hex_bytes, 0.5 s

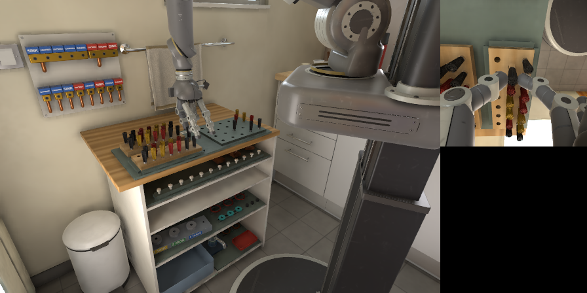R -116 372 908, 4 100 -4, 61 -5 -79, 12, tips 0 -20 176, 30 111 168, 0 15 178, -30 111 167. Base. Camera 485, 0 45 89, 100 -1 0

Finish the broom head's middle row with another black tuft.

7797F0868800800800FFF800800800800800800800800800800800800800800800
